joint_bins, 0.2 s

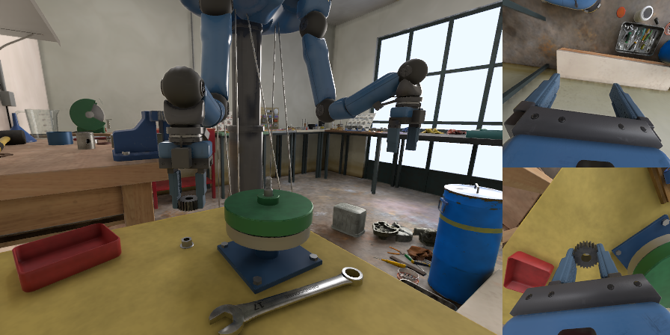R joints 30 11 90 0 -101 -2, 446 -426 82, 0 0 -100, 47 88 0, 39. L joints 3 12 104 0 -115 -3, 493 237 163, 0 0 -100, 0 100 0, 94. Torso joints 834. Base. Camera 906 -533 248, -86 47 -20, 48 88 1

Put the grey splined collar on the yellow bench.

142 121 120 128 143 114 3 128 128 128 128 128 128 255 128 128 128 128
